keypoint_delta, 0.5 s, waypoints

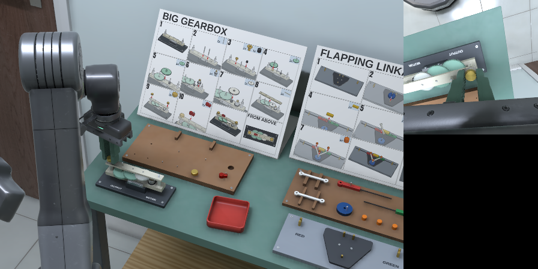R -199 1112 1216, 0 100 0, -83 0 56, 17. Base. Camera 1195, 1 65 76, 100 -2 0

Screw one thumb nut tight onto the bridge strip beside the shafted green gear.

R500501499465500501534499500 B500500500
